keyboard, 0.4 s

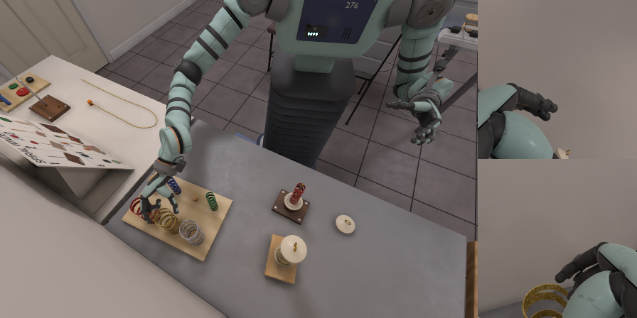R -222 556 167, 25 70 -67, -94 0 -34, 40, tips 13 4 104, 13 75 106, 5 37 62. L 355 371 319, -96 -14 -24, -24 1 97, 81, tips 13 10 103, 18 -89 104, 3 -89 105. Camera 681, -3 85 52, 100 3 0

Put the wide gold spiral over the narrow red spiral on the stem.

R> d1 f1 s1
